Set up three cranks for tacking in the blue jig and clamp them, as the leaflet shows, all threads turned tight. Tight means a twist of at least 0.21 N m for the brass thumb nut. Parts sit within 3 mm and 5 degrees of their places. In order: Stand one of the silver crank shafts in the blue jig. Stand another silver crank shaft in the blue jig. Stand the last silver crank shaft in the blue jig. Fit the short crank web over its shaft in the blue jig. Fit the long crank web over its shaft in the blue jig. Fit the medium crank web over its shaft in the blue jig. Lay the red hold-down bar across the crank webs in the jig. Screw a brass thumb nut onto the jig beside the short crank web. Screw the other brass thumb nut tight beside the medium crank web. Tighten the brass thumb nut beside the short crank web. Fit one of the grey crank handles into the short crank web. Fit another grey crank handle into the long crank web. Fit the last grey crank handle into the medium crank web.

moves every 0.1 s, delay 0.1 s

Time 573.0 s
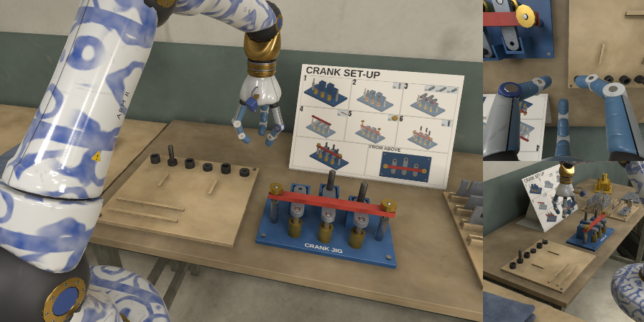C532 R512592425500600500428500570042t500471647i525515647m475514646e473508357

R447500531
R448499532
R448500532
R447501531
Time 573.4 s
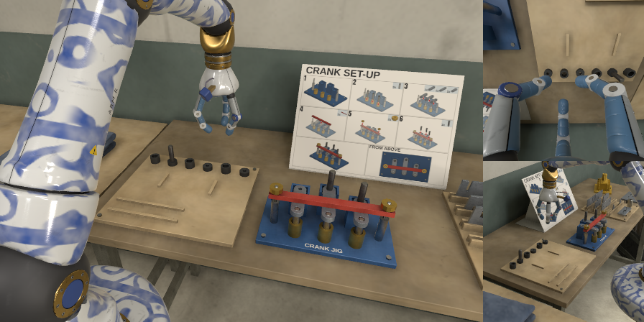C532 R488592438500600500428500570042t500471647i525515647m475514646e464510362

R447503531
R449511530
R454521528
R466531520
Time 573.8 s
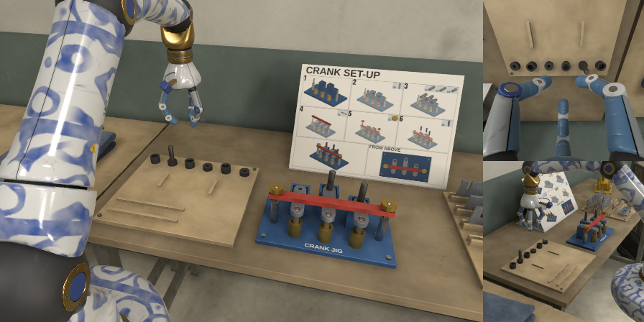C532 R465594450500600499428500570042t500471647i525515647m475514646e456517371

R479537512501500500500
R491531506
R497521502
R500510500
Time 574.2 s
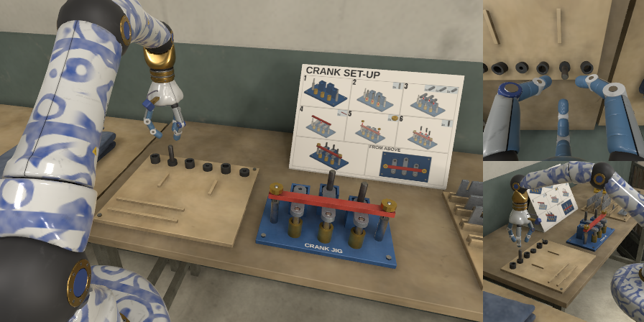C532 R455608456500600500428500570042t500471647i525515647m475514646e451525377

hold
hold
hold
hold
R499506497500499500500t500503500i498498500m502499500
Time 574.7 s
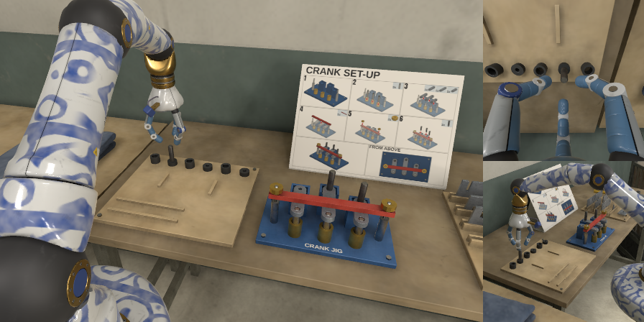C532 R454611456500600500428500570042t500471647i525515647m475514646e451525378

R498512496t500508500i493496500m507497500
R498515497t500512500i490494500m510495500
R499514498t500512500i489494500m510494500
R500511499t500511500i489494500m510494500e496503503
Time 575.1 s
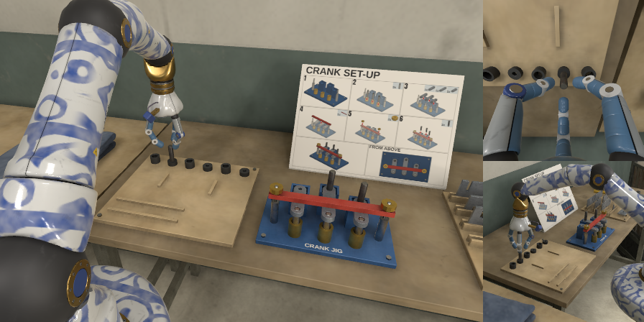C532 R454615455500600500428500569029t500478647i520511647m480512646e451526378

R500508500t500502499i496498499m503498499
R500504500t500507497i491495495m508495496
Rt500511494i487492491m513492492
Rt500513494i485491491m516491491
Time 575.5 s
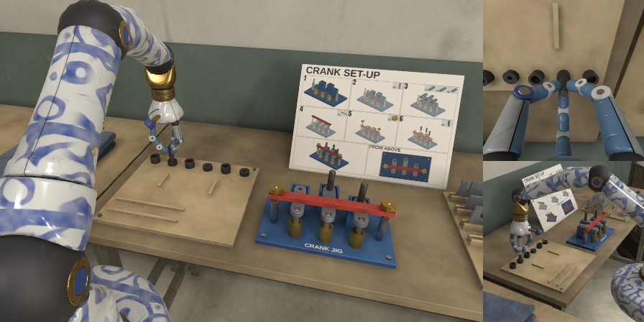C532 R454619455500600500428500569011t500487646i511507646m488507646e450527379

hold
hold
R500491500
R500481500
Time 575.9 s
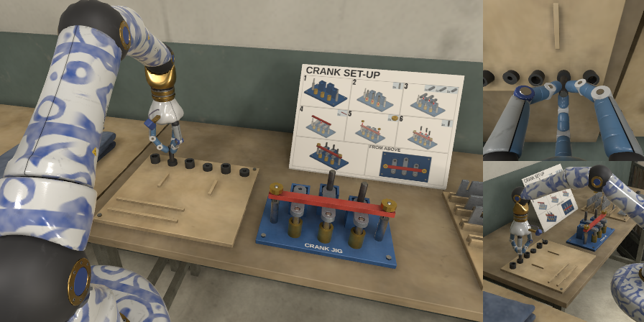C532 R454619455500600500428500569008t500488646i510506645m489506645e450527379

R502470498
R506463496
R518459488
R530462479
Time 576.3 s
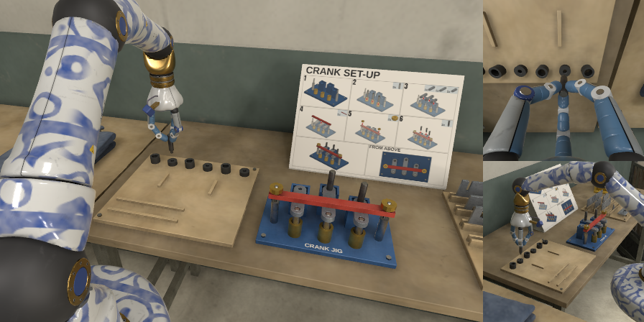C532 R455607454500600500428500569008t500488646i511506645m489506645e451522376

R541473471
R546485468
R548494466
R549498465
